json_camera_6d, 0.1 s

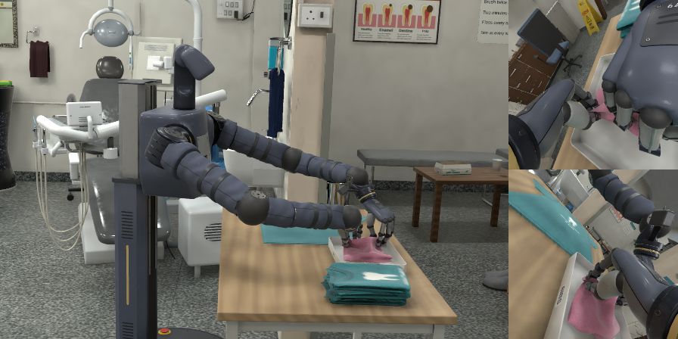R 295 229 2110, 17 78 61, 1 -62 79, 0, tips 15 34 124, 21 48 125, 9 51 126, -13 47 122, -28 49 109. L 399 234 2116, -1 98 18, -70 -14 70, 0, tips 14 -35 124, 22 -51 126, 5 -49 126, -13 -47 122, -28 -49 109. Base. Camera 705, 3 -98 -21
{"right": {"position": [0.295, 0.229, 2.110], "rotation": [-0.985, 0.131, 0.111, 0.007, -0.617, 0.787], "gripper": 0.000, "thumb": [0.015, 0.034, 0.124], "index": [0.021, 0.048, 0.125], "middle": [0.009, 0.051, 0.126], "ring": [-0.013, 0.047, 0.122], "little": [-0.028, 0.049, 0.109]}, "left": {"position": [0.399, 0.234, 2.116], "rotation": [-0.712, 0.120, -0.692, -0.702, -0.142, 0.698], "gripper": 0.000, "thumb": [0.014, -0.035, 0.124], "index": [0.022, -0.051, 0.126], "middle": [0.005, -0.049, 0.126], "ring": [-0.013, -0.047, 0.122], "little": [-0.028, -0.049, 0.109]}, "base": [0.000, 0.000, 0.000]}

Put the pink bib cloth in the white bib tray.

{"right": {"position": [0.294, 0.235, 2.123], "rotation": [-0.985, 0.132, 0.111, 0.006, -0.617, 0.787], "gripper": 0.000, "thumb": [0.019, 0.071, 0.106], "index": [0.018, 0.028, 0.115], "middle": [0.005, 0.040, 0.119], "ring": [-0.013, 0.047, 0.122], "little": [-0.028, 0.050, 0.109]}, "left": {"position": [0.397, 0.239, 2.128], "rotation": [-0.712, 0.120, -0.692, -0.702, -0.142, 0.698], "gripper": 0.000, "thumb": [0.020, -0.073, 0.105], "index": [0.019, -0.030, 0.115], "middle": [0.005, -0.036, 0.119], "ring": [-0.013, -0.048, 0.122], "little": [-0.028, -0.049, 0.109]}, "base": [0.000, 0.000, 0.000]}
